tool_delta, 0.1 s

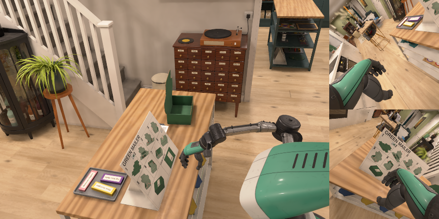R 64 885 880, 0 100 -1, -94 1 34, 41, tips 15 19 124, 21 75 126, 4 74 125, -13 76 122, -27 77 110. L -159 879 399, -1 100 0, 86 0 -50, 57, tips 15 -11 124, 21 -82 125, 4 -83 125, -12 -83 121, -27 -85 109. Base. Camera 1884, -4 55 84, 100 6 0

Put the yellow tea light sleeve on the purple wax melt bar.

R501501500500500500499t500500500i500500500m500500500r500500500l500500500 L499499501500500500501t500501500i500500500m500500500r500500500l500501500 B518541455
